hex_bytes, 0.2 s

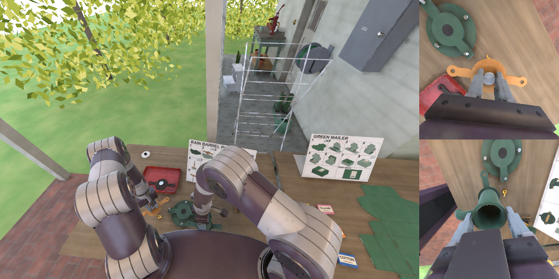R -27 747 223, 0 100 0, 10 0 100, 74. L -305 839 302, 11 98 -16, -80 -1 -59, 27. Base. Camera 955, 0 72 69, 100 0 0

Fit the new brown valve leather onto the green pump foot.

8008008008008008005289515AC7C376780CB05FFF800800800
